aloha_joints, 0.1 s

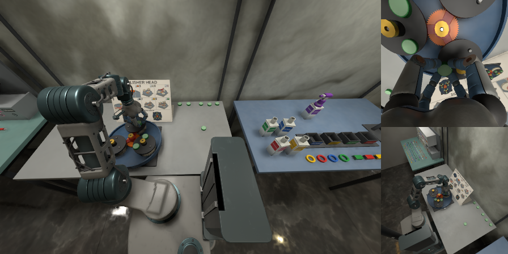R joints 10 74 21 100 0 60 -11, 263 -418 145, 0 1 -100, 29 -96 -1, 30, tips 0 -23 157, 24 0 157, 0 26 157, -25 0 157. Torso joints 579. Base. Head -90 52. Camera -60 88 744, 0 -62 -79, -100 0 0
[0.174, 1.296, 0.369, 1.738, 0.003, 1.040, -0.200, 0.18, 0.000, -0.023, 0.157, 0.024, 0.000, 0.157, 0.000, 0.026, 0.157, -0.025, 0.000, 0.157, 0.579, 0.000, 0.000, 0.000, -1.569, 0.906]

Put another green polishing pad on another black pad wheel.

[0.177, 1.300, 0.369, 1.739, -0.010, 1.039, -0.192, 0.09, 0.000, -0.009, 0.151, 0.001, 0.000, 0.146, 0.000, 0.004, 0.146, -0.004, 0.000, 0.146, 0.579, 0.000, 0.000, 0.000, -1.567, 0.906]
